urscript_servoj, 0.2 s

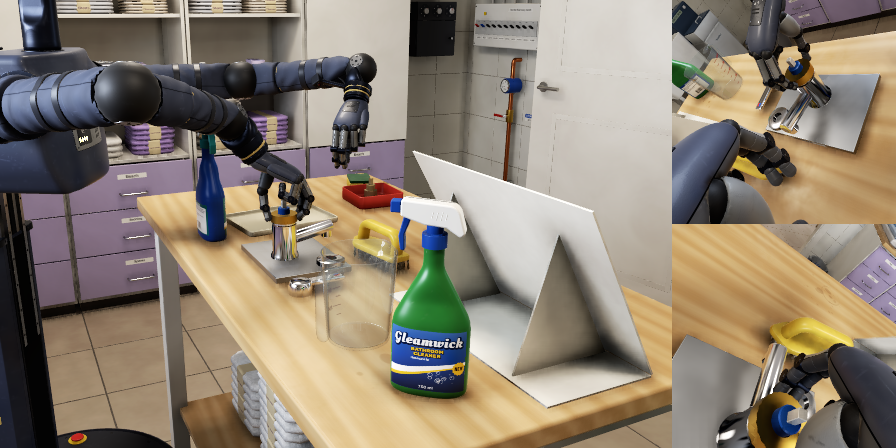R joints 101 30 -109 111 58 -60 76, 535 -42 985, -1 0 -100, 95 30 -1, 47, tips 11 16 124, 24 77 125, 7 78 125, -10 42 56, -22 41 51. L joints 89 25 -78 43 118 -92 -80, 644 170 1053, 0 0 -100, 18 98 0, 38, tips 15 -21 124, 24 -73 126, 6 -73 125, -10 -40 66, -22 -39 60. Torso joints 711. Base. Camera 743 -1387 1382, -7 95 -30, 100 7 0
servoj([1.7656, 0.5323, -1.9006, 1.9328, 1.0071, -1.0466, 1.3202]) # right
rq_move(131) # right
set_thumb([0.011, 0.016, 0.124]) # right
set_index([0.024, 0.077, 0.125]) # right
set_middle([0.007, 0.078, 0.125]) # right
set_ring([-0.010, 0.042, 0.056]) # right
set_little([-0.022, 0.041, 0.051]) # right
servoj([1.5569, 0.4306, -1.3628, 0.7516, 2.0520, -1.5974, -1.3900]) # left
rq_move(155) # left
set_thumb([0.015, -0.021, 0.124]) # left
set_index([0.024, -0.073, 0.126]) # left
set_middle([0.006, -0.073, 0.125]) # left
set_ring([-0.010, -0.040, 0.066]) # left
set_little([-0.022, -0.039, 0.060]) # left
set_torso([0.711])
set_base([0.000, 0.000, 0.0000])

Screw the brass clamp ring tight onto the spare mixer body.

servoj([1.7571, 0.4152, -1.8810, 1.9058, 0.9985, -1.3409, 1.7320]) # right
rq_move(171) # right
set_thumb([0.014, 0.038, 0.120]) # right
set_index([0.023, 0.067, 0.123]) # right
set_middle([0.006, 0.066, 0.122]) # right
set_ring([-0.011, 0.043, 0.056]) # right
set_little([-0.021, 0.041, 0.051]) # right
servoj([1.5552, 0.4321, -1.3629, 0.7541, 2.0519, -1.5956, -1.3900]) # left
set_index([0.023, -0.073, 0.126]) # left
set_ring([-0.010, -0.040, 0.065]) # left
set_little([-0.021, -0.039, 0.060]) # left
set_base([0.000, 0.000, -0.0006])
